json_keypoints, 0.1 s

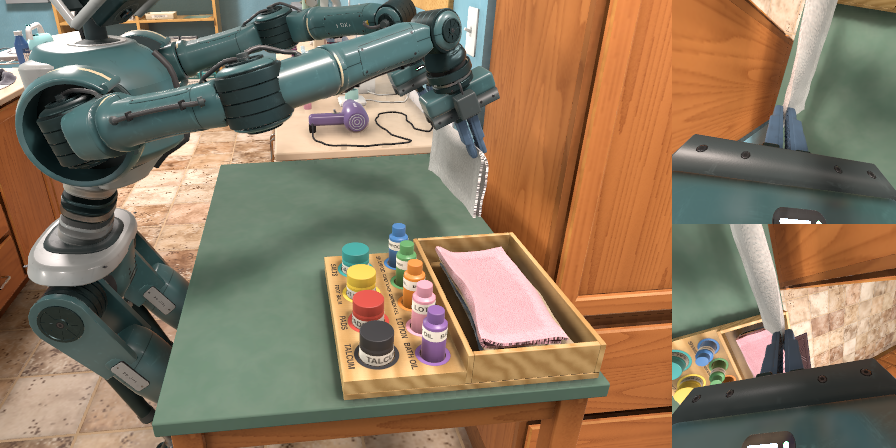R 673 -205 223, 41 7 -91, 91 5 42, 5. L 660 4 222, 42 -7 -90, -91 -7 -42, 5. Base. Camera 368 -1048 522, 7 89 -45, 100 -9 -2
{"right": {"points": [623.1, -213.8, 332.0, 661.3, -205.7, 217.8, 683.8, -204.5, 228.1]}, "left": {"points": [610.0, 11.4, 330.5, 649.2, 2.7, 216.8, 671.8, 4.5, 227.1]}, "base": [0.0, 0.0, 0.000]}

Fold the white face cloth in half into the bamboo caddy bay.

{"right": {"points": [622.8, -214.9, 331.8, 661.1, -206.6, 217.7, 683.7, -205.4, 228.1]}, "left": {"points": [609.7, 10.5, 330.6, 649.0, 1.8, 216.8, 671.8, 3.7, 227.4]}, "base": [1.7, -28.6, -0.006]}
